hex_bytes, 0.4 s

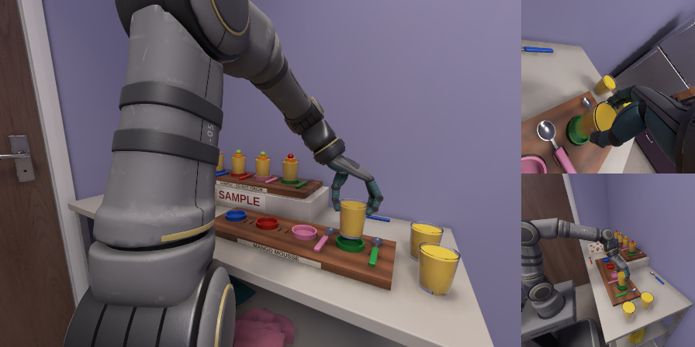R 192 176 477, 0 100 0, 96 0 -27, 47, tips 12 10 104, 20 69 105, 5 70 106. Base. Camera 283, 0 21 98, 100 0 0

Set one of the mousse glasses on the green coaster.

8057E988881B80281D9A6800800800800800800800800800800800800
